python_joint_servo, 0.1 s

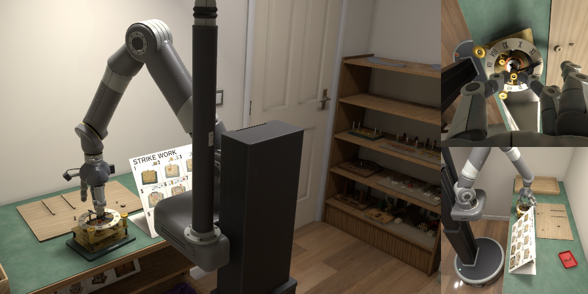R joints -30 28 -7 119 -4 39 21, 485 189 137, 0 0 -100, 98 -22 0, 13, tips 0 -21 175, 30 99 175, 0 16 178, -30 95 177. Torso joints 849. Base. Camera -746 699 842, 71 -61 -35, -65 -76 3
arm.servo_j([-0.531, 0.485, -0.130, 2.074, -0.068, 0.684, 0.367])
arm.gripper.move(0.013)
arm.move_thumb(0.000, -0.021, 0.175)
arm.move_index(0.030, 0.099, 0.175)
arm.move_middle(0.000, 0.016, 0.178)
arm.move_ring(-0.030, 0.095, 0.177)
torso.move(0.849)
base.move(0.000, 0.000, 0.000)

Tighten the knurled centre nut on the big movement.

arm.servo_j([-0.647, 0.495, -0.266, 2.079, 0.045, 0.692, 0.701])
arm.gripper.move(0.000)
arm.move_thumb(0.000, -0.013, 0.173)
arm.move_middle(0.000, 0.004, 0.174)
